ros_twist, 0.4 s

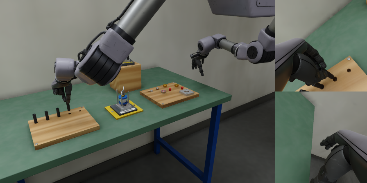R 612 -203 945, 4 -22 -98, 99 -12 7, 96, tips 15 -12 123, 26 105 124, 5 106 125, -16 106 122, -40 102 103. L 444 584 944, 7 2 -100, -96 -26 -7, 5, tips 15 -38 124, 21 -58 125, 5 -59 125, -11 -40 60, -27 -38 54. Base. Camera -515 511 1365, 88 -25 -40, -28 -96 -3

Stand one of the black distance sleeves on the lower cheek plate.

right_twist: {linear: {x: 0.000, y: 0.000, z: 0.000}, angular: {x: 0.00, y: 0.00, z: 0.00}}
right_gripper: {position: 0.096}
right_thumb: {thumb_x: 0.000, thumb_y: 0.000, thumb_z: 0.000}
right_index: {index_x: 0.000, index_y: 0.000, index_z: 0.000}
right_middle: {middle_x: 0.000, middle_y: 0.000, middle_z: 0.000}
right_ring: {ring_x: 0.000, ring_y: 0.000, ring_z: 0.000}
right_little: {little_x: 0.000, little_y: 0.000, little_z: 0.000}
left_twist: {linear: {x: 0.001, y: -0.002, z: 0.018}, angular: {x: 0.00, y: 0.00, z: 0.00}}
left_gripper: {position: 0.000}
left_thumb: {thumb_x: 0.000, thumb_y: 0.000, thumb_z: 0.000}
left_index: {index_x: 0.000, index_y: 0.000, index_z: 0.000}
left_middle: {middle_x: 0.000, middle_y: 0.000, middle_z: 0.000}
left_ring: {ring_x: 0.000, ring_y: -0.004, ring_z: -0.008}
left_little: {little_x: 0.000, little_y: -0.004, little_z: -0.007}
cmd_vel: {linear: {x: 0.000, y: 0.000}, angular: {z: 0.000}}
